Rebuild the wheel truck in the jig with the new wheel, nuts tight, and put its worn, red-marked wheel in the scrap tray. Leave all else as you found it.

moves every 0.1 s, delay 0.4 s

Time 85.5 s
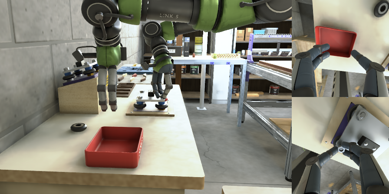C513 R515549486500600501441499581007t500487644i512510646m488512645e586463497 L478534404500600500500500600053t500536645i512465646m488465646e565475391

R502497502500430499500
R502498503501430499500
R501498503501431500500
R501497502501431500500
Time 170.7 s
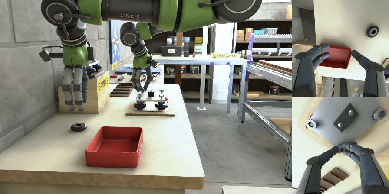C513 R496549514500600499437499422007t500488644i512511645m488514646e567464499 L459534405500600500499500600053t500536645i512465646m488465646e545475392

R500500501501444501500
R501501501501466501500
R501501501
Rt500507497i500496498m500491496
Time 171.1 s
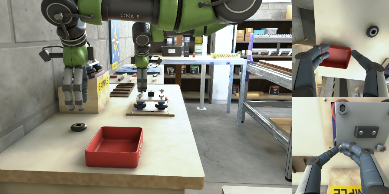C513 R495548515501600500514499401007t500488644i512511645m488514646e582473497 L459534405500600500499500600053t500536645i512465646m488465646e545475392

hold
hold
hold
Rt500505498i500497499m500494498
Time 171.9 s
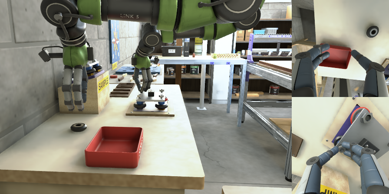C513 R495549515500600501560500420008t500488644i512512645m488514646e591477498 L458534405500600500499500600053t500536645i512465646m488465646e545475392

Rt500495500i500505500m500504500
Rt500486501i500514501m500513500
Rt500479501i500521501m500520500
Rt500482501m500516500
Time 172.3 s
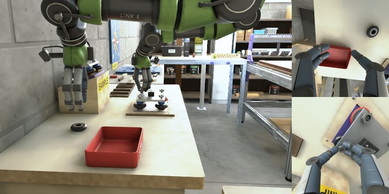C513 R495549515500600501559500420011t500486645i512513646m488516646e591477498 L458534405500600500499500600053t500536645i512465646m488465646e545475392

Rt500488500
hold
Ri500503500
Rm500501500
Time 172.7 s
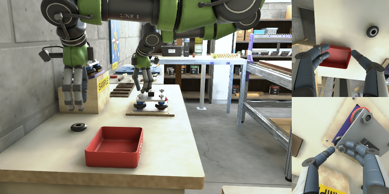C513 R495549515500600501559500420035t500474645i512525646m488527647e591477498 L458534405500600500499500600053t500536645i512465646m488465646e545475392

Ri500503500
Ri500503500
hold
R501498500i500503500
R502493500i500503500
R502485499499502500500i500503500
R504476497499509500500
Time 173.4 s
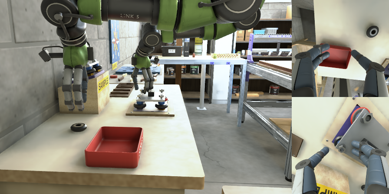C513 R495549515500600501560500420057t500462645i512536646m488537646e591477498 L458534405500600500499500600053t500536645i512465646m488465646e545475392

R507471492499517500500i500499500
R514475482499527500500
R521484473499533499500
R525495468499536499500
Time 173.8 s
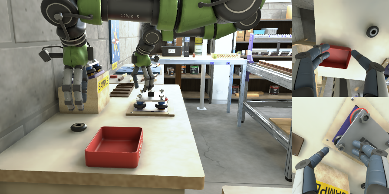C513 R495546514500600500559500419058t500462645i512538646m488537646e591477498 L458534405500600500499500600053t500536645i512465646m488465646e545475392

R524505469499535499500
R518517477499531500500
R512525487499524500500
R506526495499515500500
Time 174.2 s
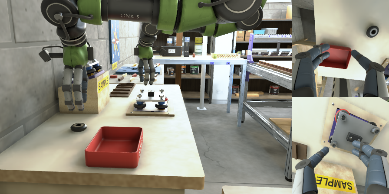C513 R500539508500600499531499405058t500462645i512538647m488537646e592477496 L459534405500600500499500600053t500536645i512465646m488465646e545475392

R503522499
R501513500
R501506500
hold
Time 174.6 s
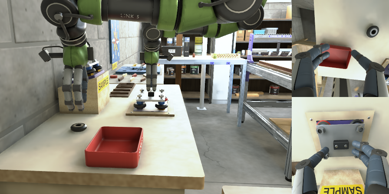C513 R505545500499600498497498400058t500462645i512538647m488537646e591477494 L459534404500600500499500600053t500536645i512465646m488465646e545475392

hold
hold
hold
hold
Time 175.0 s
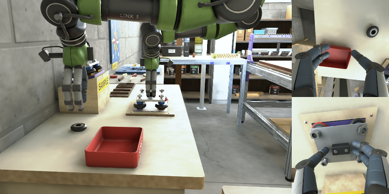C513 R505549500499600498493498400058t500462645i512538647m488537646e589476493 L458534405500600500499500600053t500536645i512465646m488465646e545475392

R501500501t500505500i500495500m500495500
R501500501500500499500
Rt500505500i500495500m500495500
Rt500505500i500495500m500495500
Rt500505500i500495500m500495500
Rt500505500i500495500m500495500
Rt500505500i500495500m500501500
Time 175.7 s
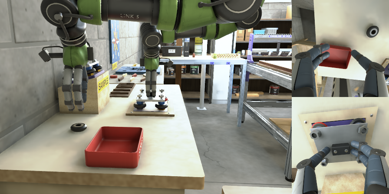C513 R505549500500600498494498400051t500466646i512534647m488533646e589476493 L458534405500600500499500600053t500536645i512465646m488465646e545475392

Rt500505500i500501500m500501500
Rt500507498i500495499m500494499
Rt500521492i500483495m500482495
R501499500t500533485i500471490m500472491
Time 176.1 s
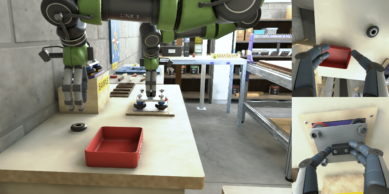C513 R505549500501600498494498400042t500470646i512530647m488530647e588476493 L458534404500600500499500600053t500536645i512465646m488465646e545475392

R501497500t500535482i500469488m500470489
R501494500i500469489m500469489
R501493500t500534483
R501493500
R502495500t500533484
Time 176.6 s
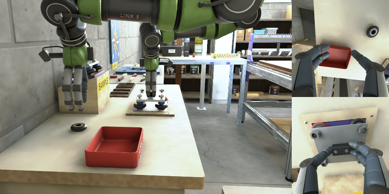C513 R505549500501600497493498400037t500474644i512529646m488529646e588476493 L458534405500600500499500600053t500536645i512465646m488465646e545475392

R502495500
R501495500
R501495500
hold
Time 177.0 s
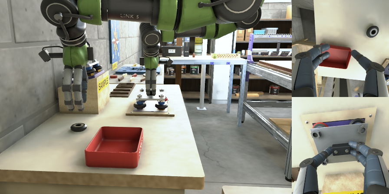C513 R505548500501600498493498400037t500475644i512529646m488529646e589476493 L458534405500600500499500600053t500536645i512465646m488465646e545475392

R501496500
hold
R501496500
hold
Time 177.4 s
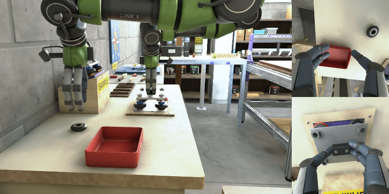C513 R505547500501600498493498400037t500474644i512529646m488529646e589476493 L458534405500600500499500600053t500536645i512465646m488465646e545475392

R501496500
R502496501
hold
hold
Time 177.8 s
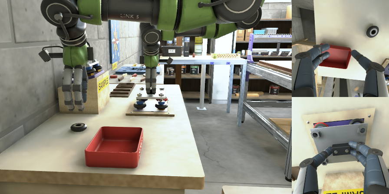C513 R505547500501600498493498400037t500474644i512529646m488529646e589476493 L458534405500600500499500600053t500536645i512465646m488465646e545475392

R501498500
hold
hold
hold
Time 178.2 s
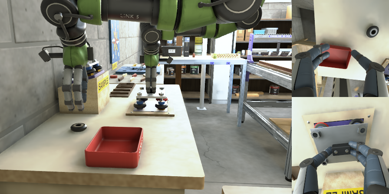C513 R505546500501600498494498400037t500474644i512529646m488529646e589476494 L458534405500600500499500600053t500536645i512465646m488465646e545475392

hold
R502491500
R502483502
R503477512
R503477525
R504485538
R505494546
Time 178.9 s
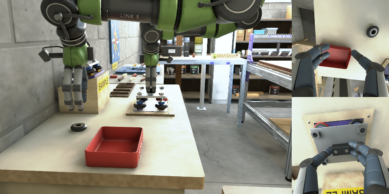C513 R505545500501600498493498400037t500474644i512529646m488529646e589476493 L458534405500600500499500600053t500536645i512465646m488465646e545475392

R506501550
R506504551
R506505550500500501500
R506505550
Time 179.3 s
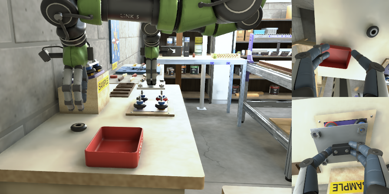C513 R506539509500600497494497400037t500474644i512529646m488529646e591477495 L458534404500600500499500600053t500536645i512465646m488465646e545475392

R506505550t500533485i500468488
R506505550500500500500
R505506550
R505510548
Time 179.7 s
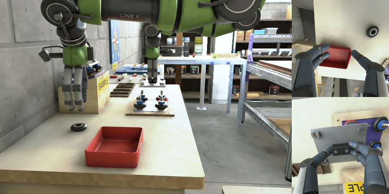C513 R507541526500600497494497400037t500474644i512529646m488529646e592477500 L458534405500600500499500600053t500536645i512465646m488465646e545475392

R504518541
R504527532
R504532519
R503532508
